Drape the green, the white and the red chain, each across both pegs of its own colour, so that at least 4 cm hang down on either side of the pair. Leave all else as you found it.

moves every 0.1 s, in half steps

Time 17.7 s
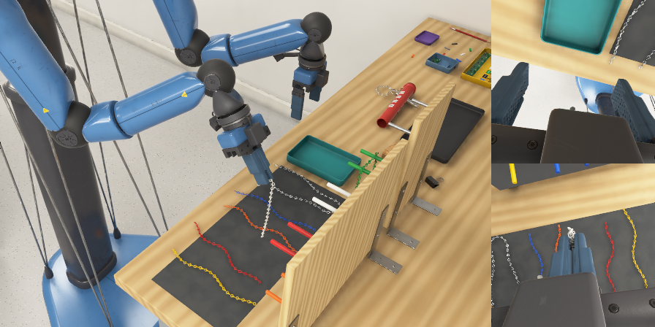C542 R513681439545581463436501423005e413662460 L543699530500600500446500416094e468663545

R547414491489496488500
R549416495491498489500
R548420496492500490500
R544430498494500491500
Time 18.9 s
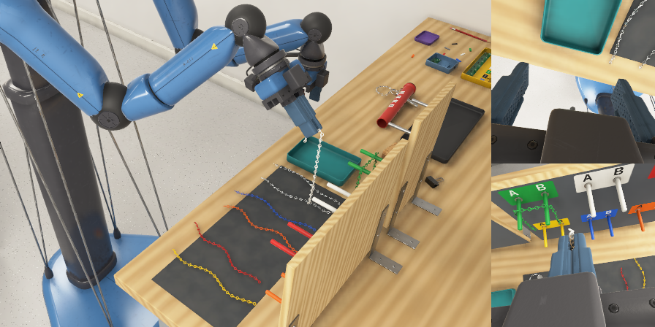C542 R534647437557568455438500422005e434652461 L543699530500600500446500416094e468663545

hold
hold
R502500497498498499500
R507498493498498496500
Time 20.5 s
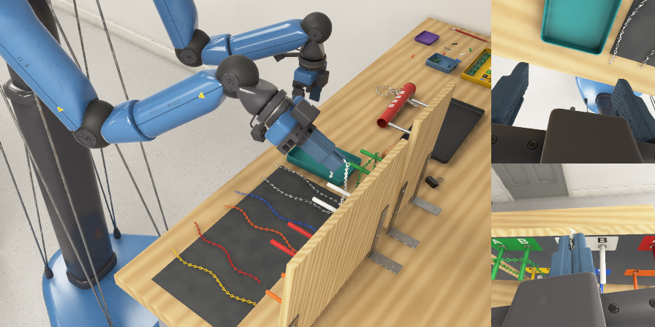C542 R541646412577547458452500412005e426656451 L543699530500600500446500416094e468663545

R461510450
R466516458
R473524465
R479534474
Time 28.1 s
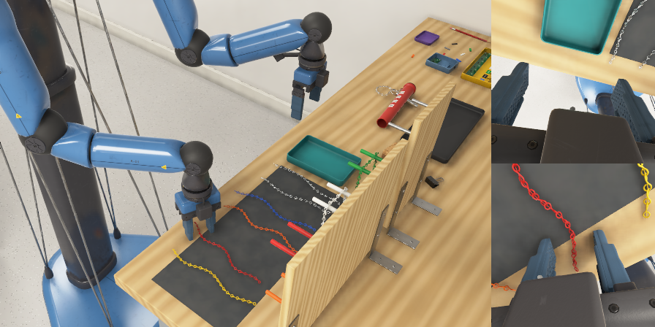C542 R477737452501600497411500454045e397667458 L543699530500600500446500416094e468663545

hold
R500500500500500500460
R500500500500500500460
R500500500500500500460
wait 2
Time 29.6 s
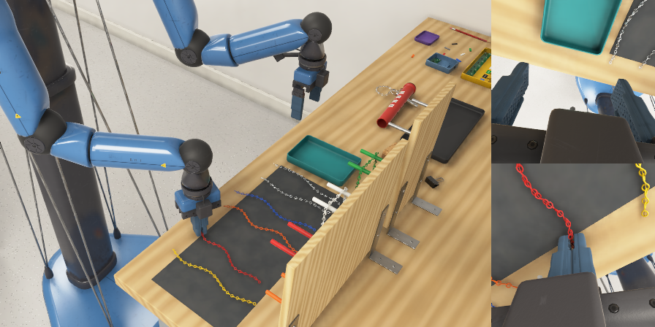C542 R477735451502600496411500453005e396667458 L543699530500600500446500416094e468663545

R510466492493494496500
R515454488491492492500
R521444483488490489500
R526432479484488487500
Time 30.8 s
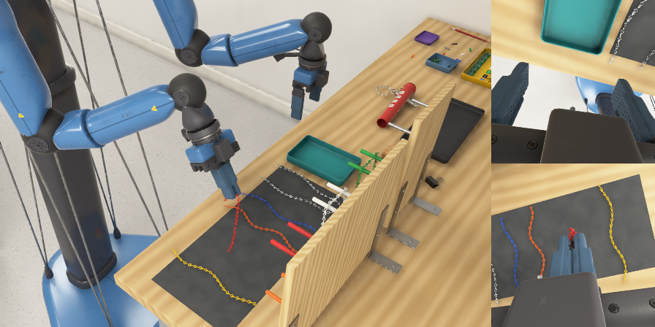C542 R498686434542584464433502426005e398666459 L543699530500600500446500416094e468663545

R538414458484490484500
R537414455486492486500
R537414452487494487500
R535416451491496489500
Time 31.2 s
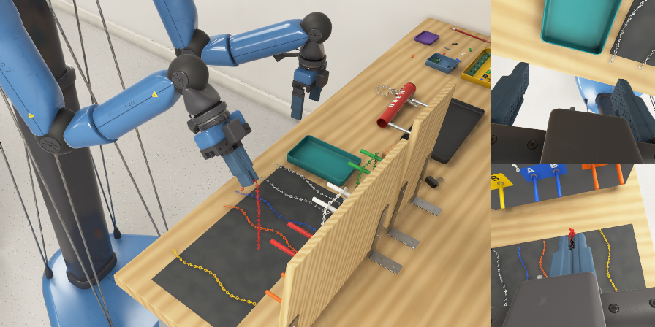C542 R506667424552575459438501422005e406665457 L543699530500600500446500416094e468663545

R532420452491500492500
R529430457493500493500
R524440463494500494500
R520450470496500495500
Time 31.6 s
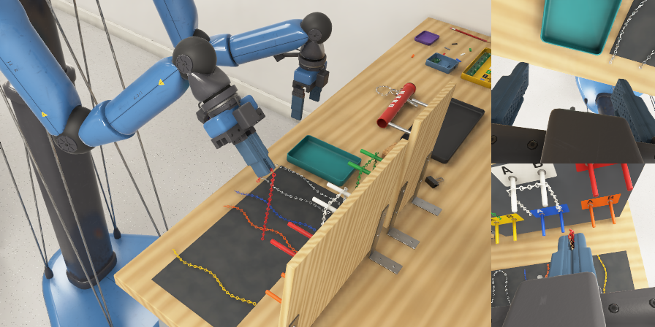C542 R512652415556570456438500422005e416661453 L543699530500600500446500416094e468663545

R514462476498500496500
R508474484498500496500
R506482492
hold
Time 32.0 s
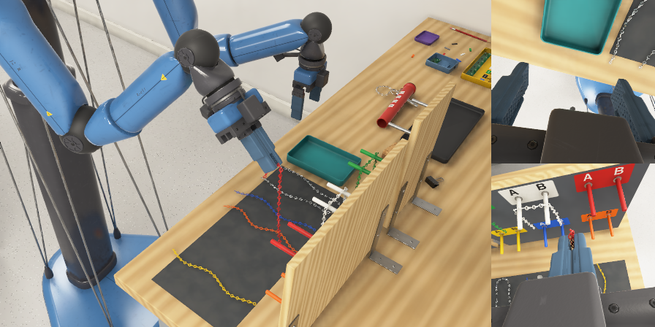C542 R514646411557568455438500422005e421659451 L543699530500600500446500416094e468663545

R501498498
hold
hold
hold
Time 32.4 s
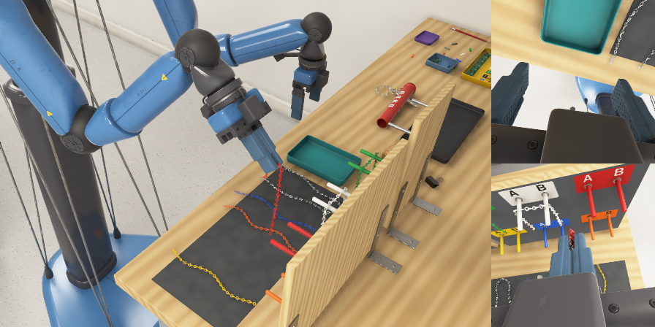C542 R514647411557568455438500422005e421659451 L543699530500600500446500416094e468663545

R502500497498500499500
R507498493498498496500
R515498488497496493500
R523496484494492491500
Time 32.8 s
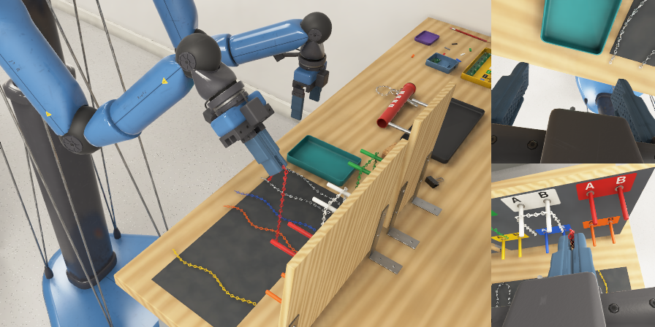C542 R517646409561565455440501420005e421659450 L543699530500600500446500416094e468663545

R530496477492490487500
R536496468491490484500
R533496462491488484500
R526496455490488486500
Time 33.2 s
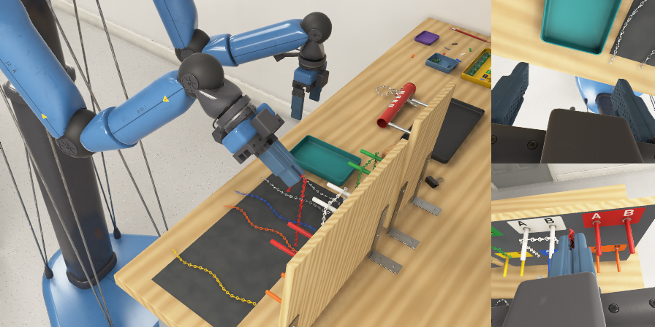C542 R524645402571555456447501415005e420659448 L543699531500600500446500416094e468663545

R513498451492490487500
R501498448493492488500
R488500446494494491500
R473500446496496495500
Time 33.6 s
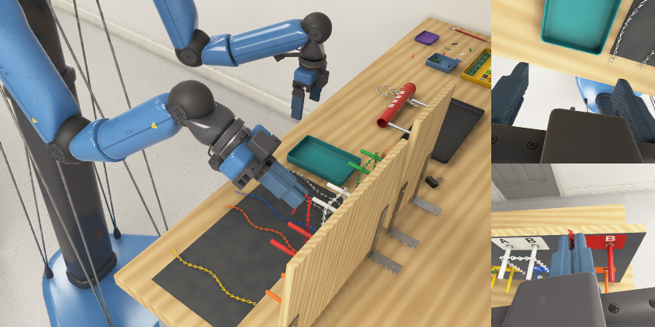C542 R523646390577548458452500412005e417660444 L543699530500600500446500416094e468663545

R463502447
R459508446
R462516453
R468524462
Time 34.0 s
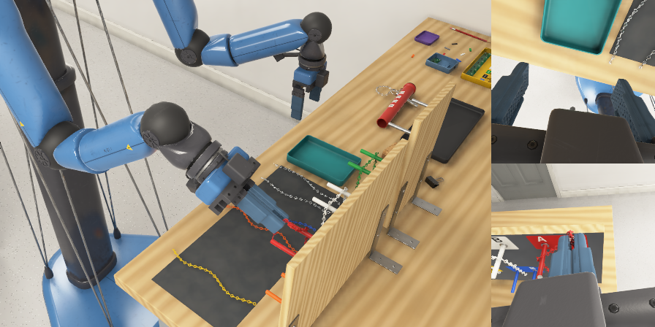C542 R515648379578547458452500412005e412661441 L543699530500600500446500416094e468663545

R477534473
R485544480
R492552490
R497558498
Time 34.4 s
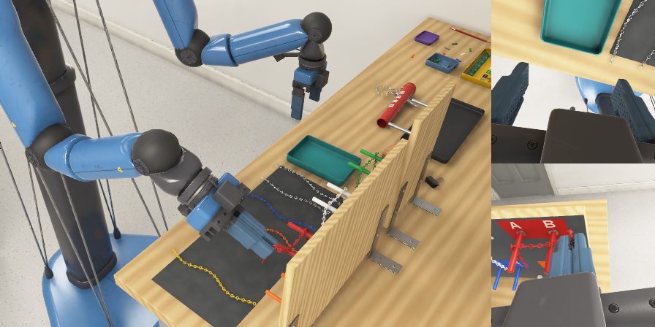C542 R512659375577547458452500412005e407663442 L543699530500600500446500416094e468663545

R501556503
R503552507
R503544507
R504532505
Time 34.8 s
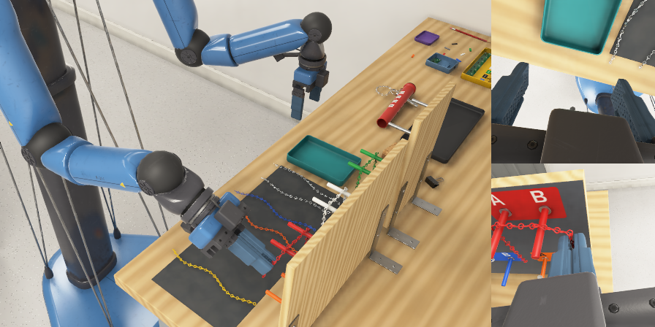C542 R513670376578547458452500412005e404664444 L543699530500600500446500416094e468663545

R502522504
R501514503
hold
R500500500
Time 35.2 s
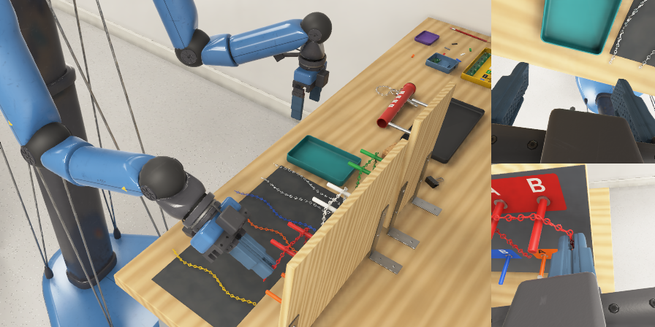C542 R513672376577547458452500412005e403664445 L543699530500600500446500416094e468663545

hold
hold
hold
R500500500500500500523
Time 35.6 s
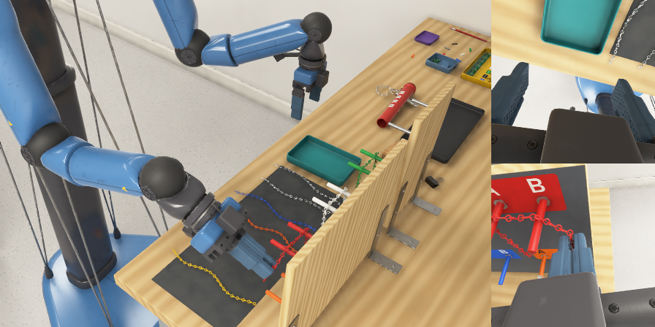C542 R513672376577547458452500412005e403664445 L543699530500600500446500416094e468663545

hold
hold
hold
hold
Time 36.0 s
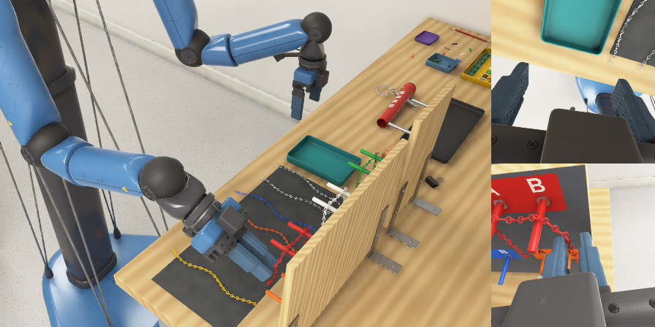C542 R513672376577547458452500412024e403664445 L543699530500600500446500416094e468663545

hold
hold
hold
R495500504
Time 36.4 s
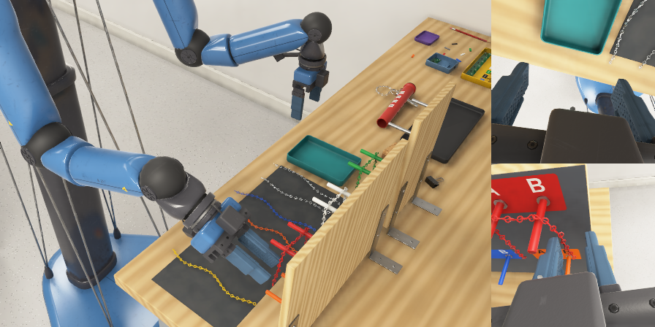C542 R513672376577547458452500412028e403664445 L543699530500600500446500416094e468663545

R481500514
R465498527500500500540
R451496544502502501540
R442496558502506504540
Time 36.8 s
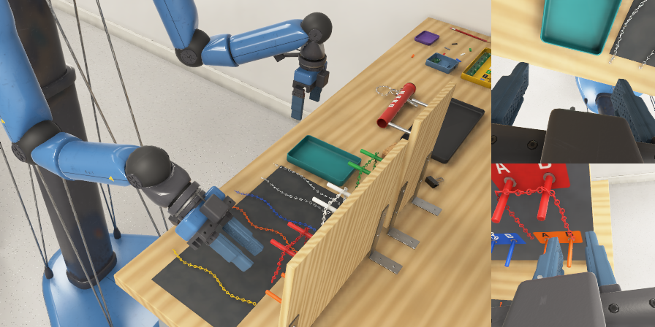C542 R504672384576548457451500413028e397666450 L543699530500600500446500416094e468663545

R443494568506512509540
R446492574508514513540
R450492575509516516540
R456492566508516513538
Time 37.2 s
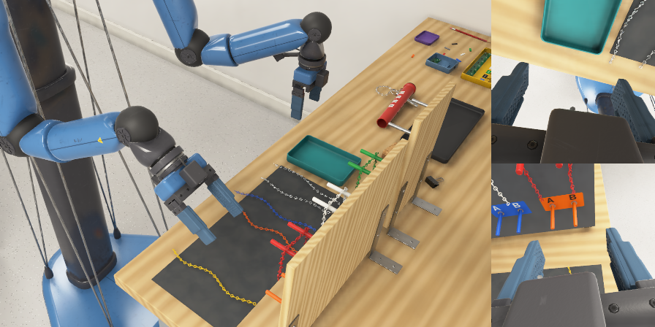C542 R492670400566558452442500419078e387668457 L543699531500600500446500416094e468663545

R468494548506512509500
R480498530504508508500
R491498513
R498498503
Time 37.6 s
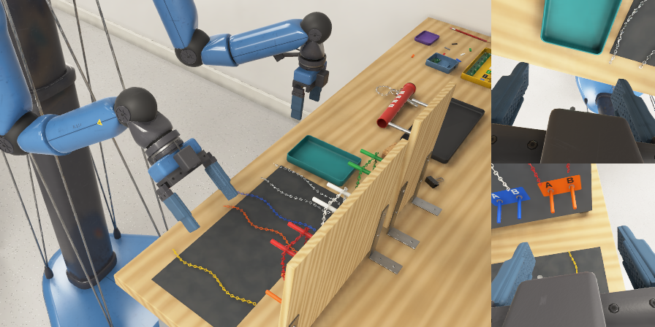C542 R488670406562561451438500422094e384668459 L543699530500600500446500416094e468663545

hold
hold
hold
hold
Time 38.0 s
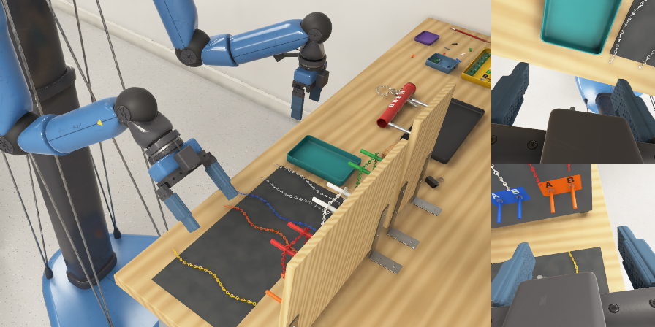C542 R489670406562562451438500422094e384668459 L543699530500600500446500416094e468663545

hold
hold
R500500500
hold
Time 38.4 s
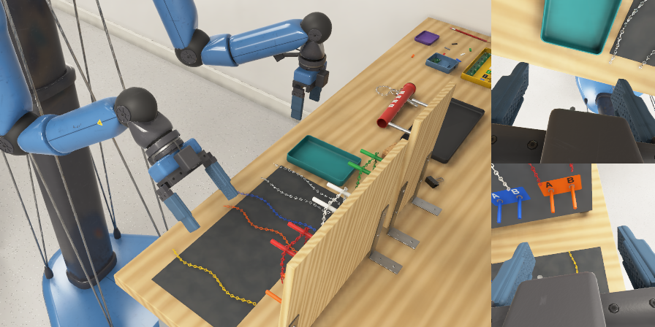C542 R489670406562562451438500422094e384668459 L543699530500600500446500416094e468663545

hold
hold
hold
hold
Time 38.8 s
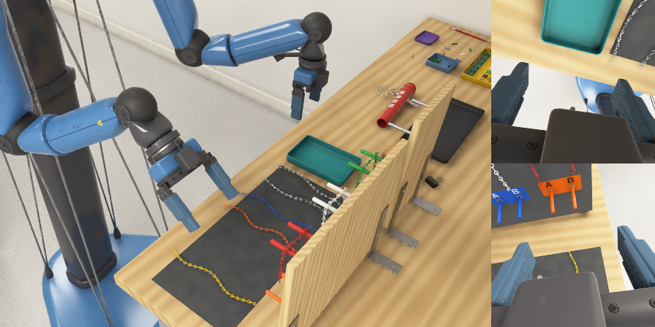C542 R489670406562562451438500422094e384668459 L543699530500600500446500416094e468663545

hold
hold
hold
hold
